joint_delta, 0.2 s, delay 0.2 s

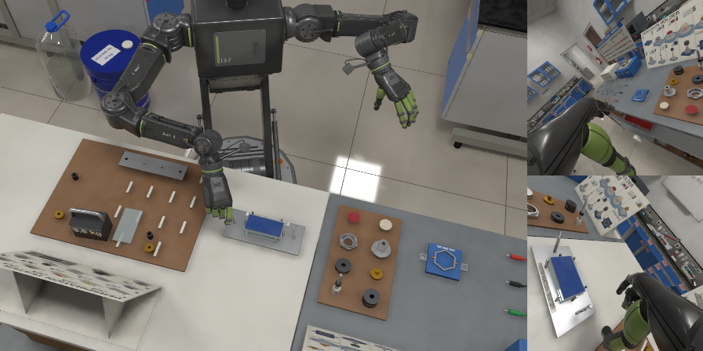R joints 84 32 -83 93 53 -72 53, 587 -99 123, 2 -5 -100, 98 18 1, 41, tips 15 8 118, 15 85 118, 6 43 74, -10 40 66, -21 39 59. L joints 12 84 16 133 55 -96 63, 400 421 270, 22 13 -97, -83 -49 -26, 96, tips 15 12 123, 21 -106 124, 4 -106 125, -13 -107 122, -28 -104 102. Torso joints 423. Base. Camera 1397 -103 1510, -55 8 -83, 12 99 2

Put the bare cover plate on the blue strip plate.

R472657518541614625218501t500500500i500500500m500500499r500500500l500500499 L499498501500498500499500 B500500500
